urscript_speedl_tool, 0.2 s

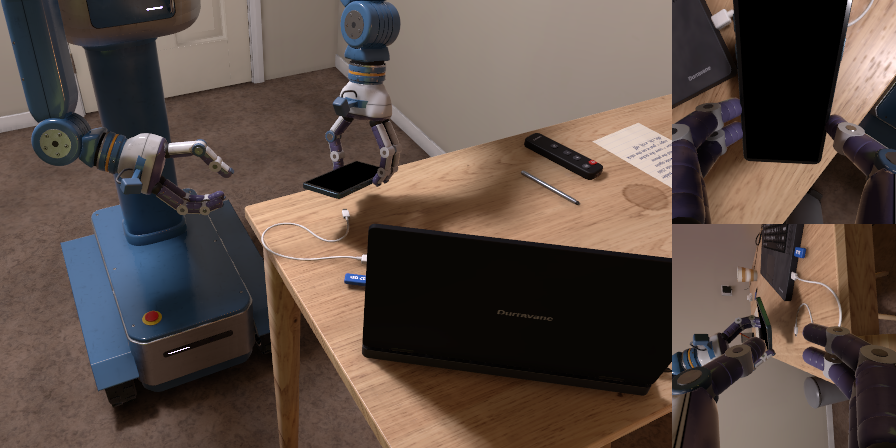R -166 595 814, 95 32 -3, -32 94 -14, 32, tips 0 -25 145, 12 24 146, -12 24 146. L 57 624 906, -3 95 -30, -80 16 58, 69, tips 0 44 145, 12 -42 147, -12 -42 147. Camera 705, 2 63 77, 100 -3 0

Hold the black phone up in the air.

speedl(in_tool([0.000, 0.000, 0.000, 0.00, 0.00, 0.00]), a=5) # right
rq_move(189) # right
set_thumb([0.000, 0.000, 0.000]) # right
set_index([0.000, 0.000, 0.000]) # right
set_middle([0.000, 0.000, 0.000]) # right
speedl(in_tool([0.089, 0.014, 0.024, -0.18, 0.15, 0.63]), a=5) # left
rq_move(145) # left
set_thumb([0.000, 0.000, 0.000]) # left
set_index([0.000, 0.000, 0.000]) # left
set_middle([0.000, 0.000, 0.000]) # left
